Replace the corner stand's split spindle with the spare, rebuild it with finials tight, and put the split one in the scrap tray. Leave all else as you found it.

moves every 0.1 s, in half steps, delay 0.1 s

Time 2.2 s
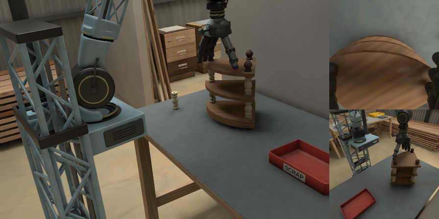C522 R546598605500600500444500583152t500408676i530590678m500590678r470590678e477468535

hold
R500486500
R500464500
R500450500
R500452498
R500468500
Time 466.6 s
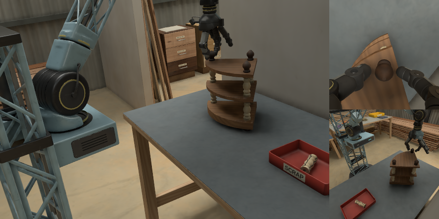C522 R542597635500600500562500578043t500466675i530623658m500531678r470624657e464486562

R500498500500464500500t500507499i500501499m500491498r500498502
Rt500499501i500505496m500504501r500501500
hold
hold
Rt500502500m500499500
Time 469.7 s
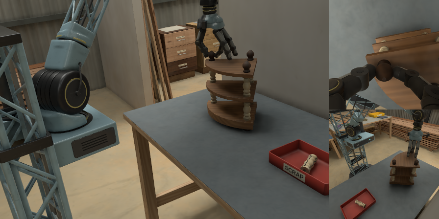C522 R542598635500600501582500443025t500475675i530599675m500523677r470596676e454488572

R500498498498558500500
R500498498500558500500
R500500498500558500500
R498498498500560500500
R500498498500558500500
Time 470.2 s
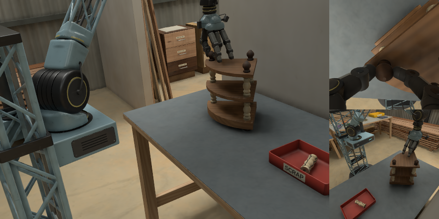C522 R542598635500600501543501410025t500475675i530599675m500523677r470596676e450489577

R500500500500558500500
R498500498500558500500
R498498500500560500500
R498498498500560500500
R500498500500558500500
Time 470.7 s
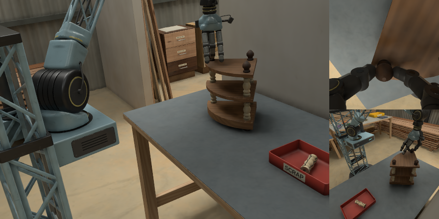C522 R542598635500600501493501400025t500475675i530599675m500523677r470596676e447491581

R498498500500554500500
R498498500500536500500
hold
R500498500500502500500
hold
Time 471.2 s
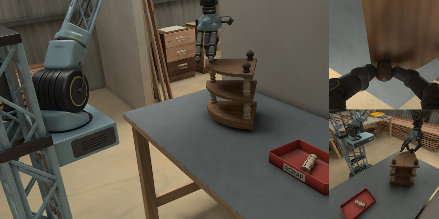C522 R542598635500600500457501410025t500475675i530599675m500523677r470596676e444493584

hold
hold
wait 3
R498500500500514500500
R498500500500526500500
R498500500500522500500
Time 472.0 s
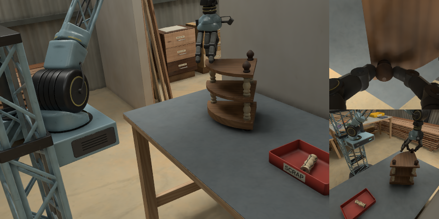C522 R542598635500600500457500410025t500475675i530599675m500523677r470596676e444493584

hold
hold
R498500500500518500500
R498500500500536500500
R498500500500546500500
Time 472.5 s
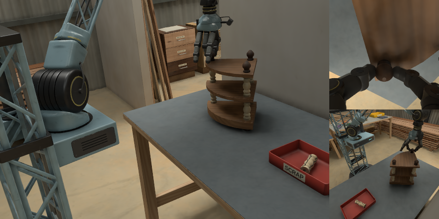C522 R542598635500600500446500416025t500475675i530599675m500523677r470596676e444494586

R498500500502544500500
R498500500500530500500
hold
hold
hold
